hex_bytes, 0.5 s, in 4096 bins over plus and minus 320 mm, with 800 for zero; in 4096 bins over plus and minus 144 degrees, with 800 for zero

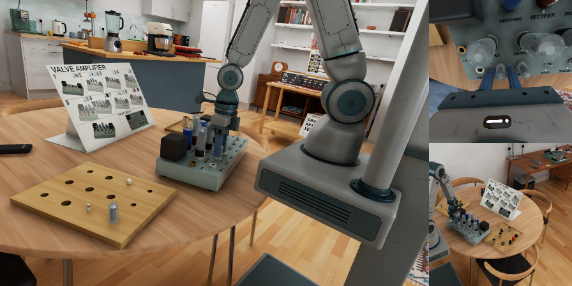R 55 304 744, 0 100 0, 34 0 94, 30. Base. Camera 1128, 5 35 93, 99 -13 0

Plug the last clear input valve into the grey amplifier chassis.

81A7B567D800800800B95800800800
